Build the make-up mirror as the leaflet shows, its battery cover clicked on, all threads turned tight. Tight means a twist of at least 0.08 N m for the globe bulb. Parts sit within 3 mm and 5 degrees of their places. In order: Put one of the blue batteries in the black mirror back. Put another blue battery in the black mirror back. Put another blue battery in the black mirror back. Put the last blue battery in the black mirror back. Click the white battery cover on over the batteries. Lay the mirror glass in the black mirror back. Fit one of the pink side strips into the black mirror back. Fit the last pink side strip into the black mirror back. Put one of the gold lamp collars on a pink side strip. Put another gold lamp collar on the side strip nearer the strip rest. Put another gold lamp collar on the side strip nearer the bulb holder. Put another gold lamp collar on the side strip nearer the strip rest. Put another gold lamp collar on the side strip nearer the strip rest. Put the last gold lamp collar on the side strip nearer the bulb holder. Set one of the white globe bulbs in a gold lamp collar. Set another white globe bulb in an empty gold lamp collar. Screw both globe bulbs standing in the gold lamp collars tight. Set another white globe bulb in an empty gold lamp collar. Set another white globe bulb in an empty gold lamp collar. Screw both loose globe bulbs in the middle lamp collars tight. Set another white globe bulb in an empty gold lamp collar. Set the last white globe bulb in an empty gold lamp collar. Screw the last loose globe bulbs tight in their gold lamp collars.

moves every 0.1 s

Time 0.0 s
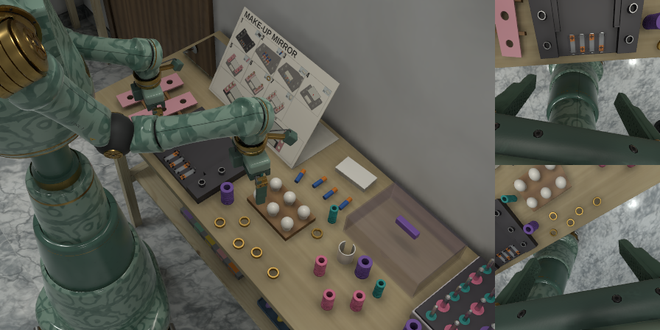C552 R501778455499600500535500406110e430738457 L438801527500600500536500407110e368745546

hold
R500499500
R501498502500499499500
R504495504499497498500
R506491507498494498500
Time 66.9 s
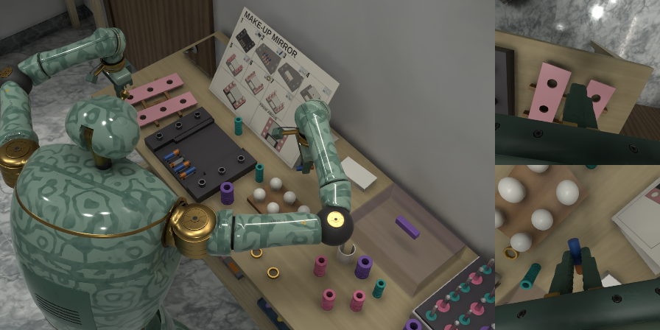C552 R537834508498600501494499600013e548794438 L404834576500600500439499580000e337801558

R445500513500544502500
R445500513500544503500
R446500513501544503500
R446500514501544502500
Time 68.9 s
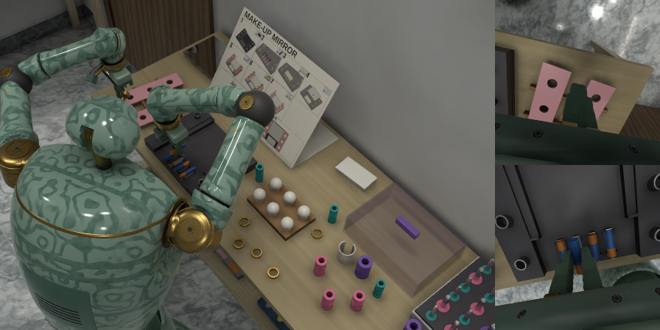C552 R449842531509599507561500421013e504761496 L404834576500600501439499580000e337801558

R500502500
R498513499
R496524497501499500500
R496524497e501517508
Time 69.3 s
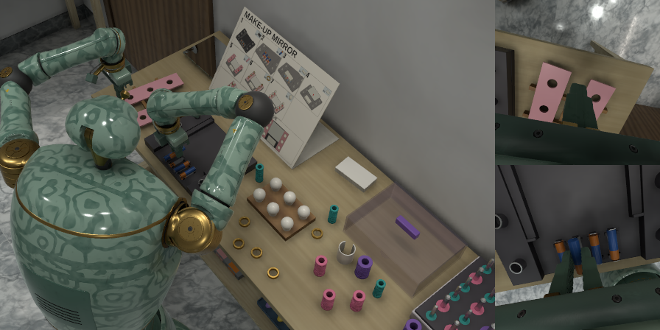C552 R448847531509599507561500421013e503764497 L404834576500600500439499580000e337801558

R498517498e501513506
R500508499
hold
R498499499
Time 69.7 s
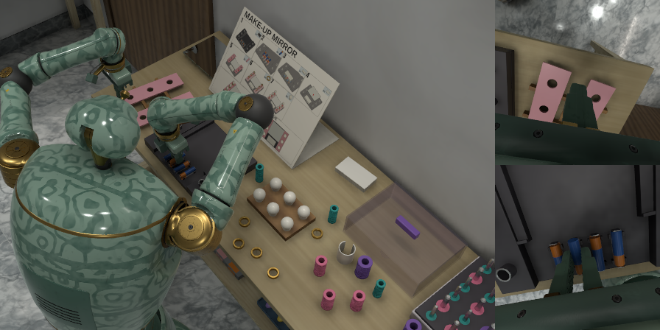C552 R448852530509599507561500421013e503768499 L404834576500600500439500580000e337801558

R496499497
hold
R499500499499500501500
R500502499496500505500
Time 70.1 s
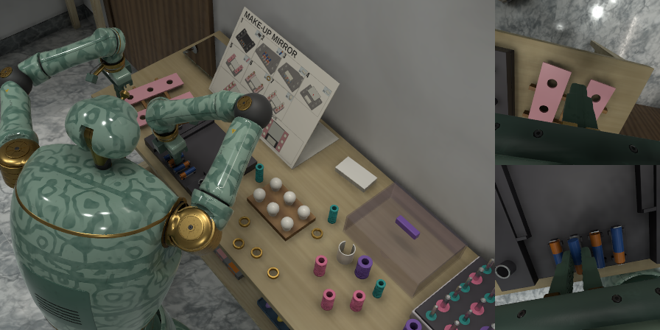C552 R447852530508599507561500421013e503767499 L404834576500600500439499580000e337801558

R500504499494500509500
R500505500495500507500
R500506500
R500507500
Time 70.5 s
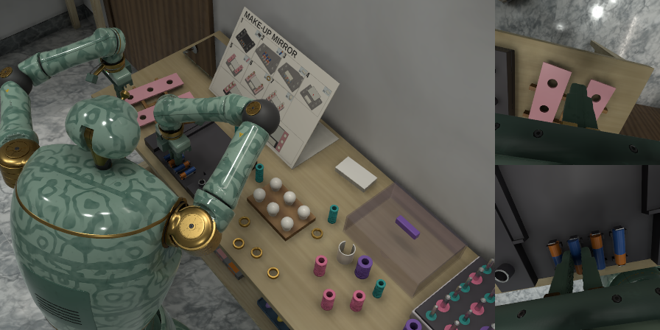C552 R447853530500600501561501421013e507772499 L404834576500600501439499580000e337801558

R500508499
hold
hold
hold
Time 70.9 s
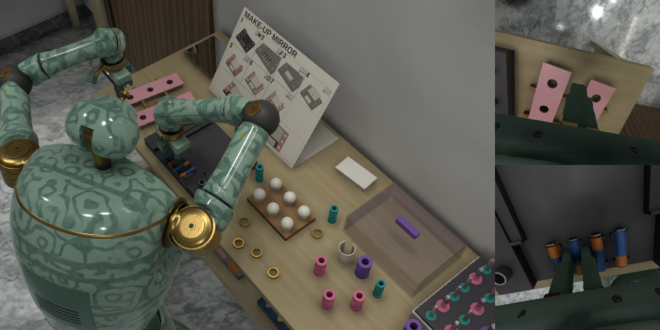C552 R447854530500600501561501421013e507773499 L404834576500600500439499580000e337801558

R500504500500500500510
R500504500500500500507
hold
hold
R500501500
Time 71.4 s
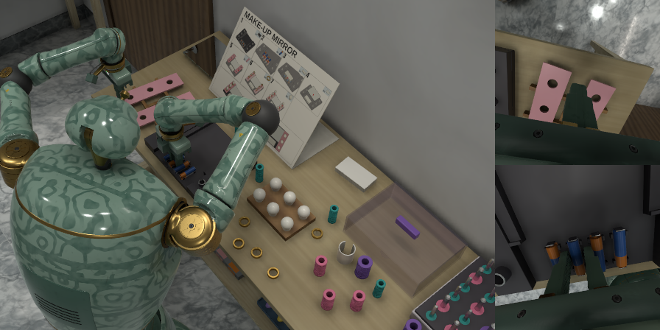C552 R447854529500600500561500421020e507773499 L404834576500600501439499580000e337801558

R500491500
R500480500500500500500
R500481500
hold
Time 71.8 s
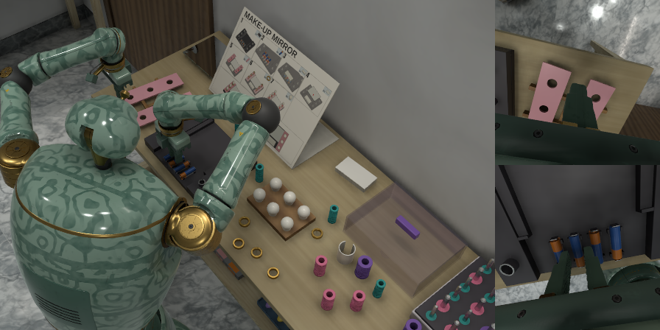C552 R447849530500600500561500421020e507769498 L404834576500600501439499580000e337801558

hold
R500500500500500500480
hold
hold
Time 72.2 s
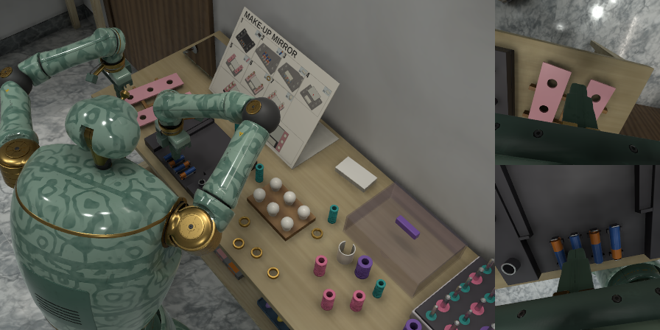C552 R447849530500600500561500421000e507769498 L404834576500600500439499580000e337801558

hold
R500501499
R499505499
R499510499
R500513500
